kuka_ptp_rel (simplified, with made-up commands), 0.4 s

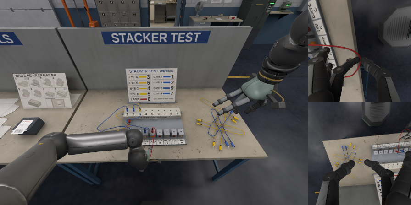R joints -18 135 24 119 -65 36 54, 443 -347 436, 0 0 -100, 0 100 0, 23, tips 0 -21 145, 23 103 129, 0 19 146, -23 103 129. L joints 51 26 -88 113 -83 -51 161, 378 54 65, 24 -6 -97, -95 17 -24, 0, tips 0 12 146, 23 -78 145, 0 -6 148, -23 -78 145. Torso joints 922. Base. Head 0 45. Camera 136 -1 791, 70 0 -71, 0 -100 0

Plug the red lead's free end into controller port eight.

R: PTP_REL {A1 0.00, A2 0.00, A3 0.10, A4 0.21, A5 0.04, A6 -0.09, A7 0.24}
R: GRIP(22.9)
L: PTP_REL {A1 4.99, A2 -5.97, A3 -5.14, A4 -4.50, A5 0.01, A6 6.09, A7 5.23}
L: GRIP(0.0)
